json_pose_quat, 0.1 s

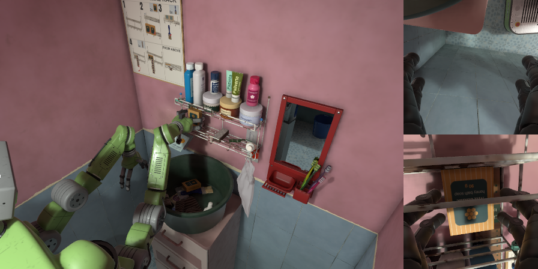R 838 -94 1453, 98 -2 -21, 4 100 5, 74, tips 19 -45 147, 18 45 147, -18 46 147, -18 -45 146. L 595 110 1202, 1 -2 -100, -100 8 -1, 126, tips 18 74 147, 18 -74 147, -18 -74 147, -18 74 147. Base. Camera -57 -542 2055, 75 34 -57, 41 -91 -1
{"right": {"position": [0.838, -0.094, 1.453], "rotation": [0.628, 0.030, 0.777, 0.009], "gripper": 0.074, "thumb": [0.019, -0.045, 0.147], "index": [0.018, 0.045, 0.147], "middle": [-0.018, 0.046, 0.147], "ring": [-0.018, -0.045, 0.146]}, "left": {"position": [0.595, 0.110, 1.202], "rotation": [0.000, 0.678, -0.735, 0.010], "gripper": 0.126, "thumb": [0.018, 0.074, 0.147], "index": [0.018, -0.074, 0.147], "middle": [-0.018, -0.074, 0.147], "ring": [-0.018, 0.074, 0.147]}, "base": [0.000, 0.000, 0.000]}

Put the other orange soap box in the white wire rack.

{"right": {"position": [0.830, -0.096, 1.455], "rotation": [0.604, -0.031, 0.791, 0.098], "gripper": 0.075, "thumb": [0.019, -0.046, 0.147], "middle": [-0.018, 0.045, 0.147], "ring": [-0.018, -0.046, 0.146]}, "left": {"position": [0.595, 0.109, 1.202]}}
